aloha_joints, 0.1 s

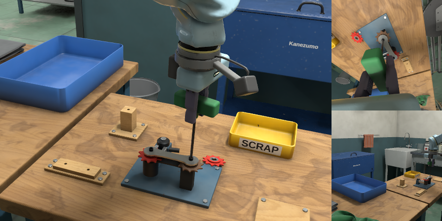R joints 51 33 25 84 -36 79 -122, 512 -313 970, -1 1 -100, -97 24 1, 21. Torso joints 424. Camera -14 -439 1272, 83 27 -48, 33 -94 4
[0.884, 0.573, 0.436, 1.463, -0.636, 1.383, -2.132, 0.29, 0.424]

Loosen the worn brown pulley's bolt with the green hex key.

[0.935, 0.590, 0.510, 1.460, -0.682, 1.391, -2.475, 0.01, 0.424]
